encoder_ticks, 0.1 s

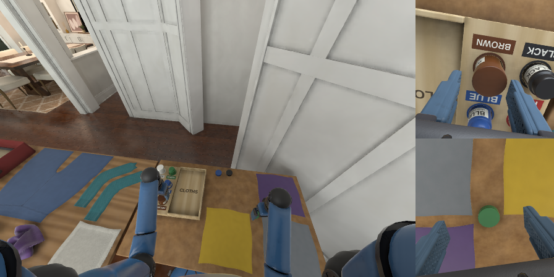R joints 16 -14 128 0 -114 -16, 337 -285 119, 0 0 -100, 0 100 0, 94. L joints 4 4 106 0 -109 -14, 464 243 96, 0 0 -100, 17 99 0, 58. Torso joints 725. Base. Camera 132 -3 875, 71 -3 -71, -4 -100 0
2230,1889,3507,2050,755,1867,94,2097,2091,3257,2050,804,1887,58,725,0,0,2048

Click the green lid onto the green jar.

2230,1889,3507,2051,756,1866,94,2035,2082,3292,2049,776,1957,58,725,0,0,2048
